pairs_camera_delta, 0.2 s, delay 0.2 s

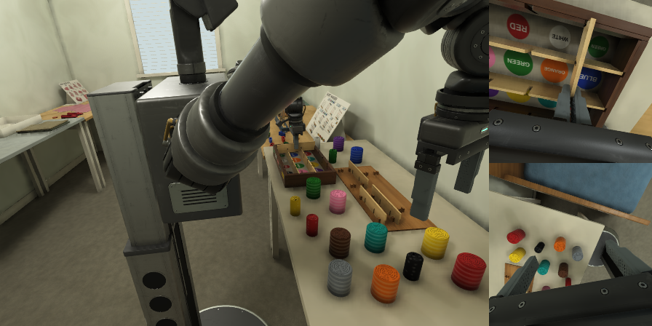R 291 49 403, 7 91 40, -85 26 -45, 110. L 258 -84 1376, 10 91 41, -4 -41 91, 4. Base. Camera 571, -7 -91 -41

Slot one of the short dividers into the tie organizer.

R: position x=+0 y=+1 z=+0 | L: position x=+0 y=+11 z=+5 rotation rx=+0.0 ry=+0.0 rz=-0.1 grip=-4 | base forward=+0 left=+0 turn_left=+0.0
